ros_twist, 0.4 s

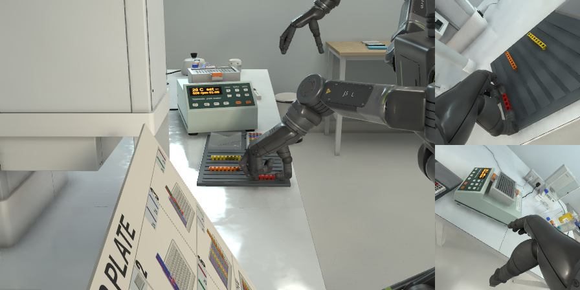R 343 -342 1060, 0 0 -100, 100 0 0, 96, tips 15 -12 123, 21 106 124, 4 106 125, -13 107 122, -28 104 102. L 483 255 856, 0 0 -100, -100 1 0, 21, tips 16 -21 106, 17 -70 107, 6 -43 72, -10 -40 65, -21 -39 58. Base. Camera 538 1297 1280, 5 -95 -31, -100 -4 -1

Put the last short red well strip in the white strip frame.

right_twist: {linear: {x: 0.000, y: 0.001, z: 0.000}, angular: {x: 0.00, y: 0.00, z: 0.00}}
right_gripper: {position: 0.096}
right_thumb: {thumb_x: 0.000, thumb_y: 0.000, thumb_z: 0.000}
right_index: {index_x: 0.000, index_y: 0.000, index_z: 0.000}
right_middle: {middle_x: 0.000, middle_y: 0.000, middle_z: 0.000}
right_ring: {ring_x: 0.000, ring_y: 0.000, ring_z: 0.000}
right_little: {little_x: 0.000, little_y: 0.000, little_z: 0.000}
left_twist: {linear: {x: -0.007, y: -0.073, z: 0.060}, angular: {x: 0.00, y: 0.00, z: 0.00}}
left_gripper: {position: 0.017}
left_thumb: {thumb_x: -0.001, thumb_y: -0.005, thumb_z: -0.001}
left_index: {index_x: 0.000, index_y: 0.006, index_z: -0.001}
left_middle: {middle_x: 0.000, middle_y: -0.003, middle_z: -0.006}
left_ring: {ring_x: 0.000, ring_y: -0.001, ring_z: -0.003}
left_little: {little_x: -0.001, little_y: -0.003, little_z: -0.003}
cmd_vel: {linear: {x: 0.000, y: 0.000}, angular: {z: 0.000}}
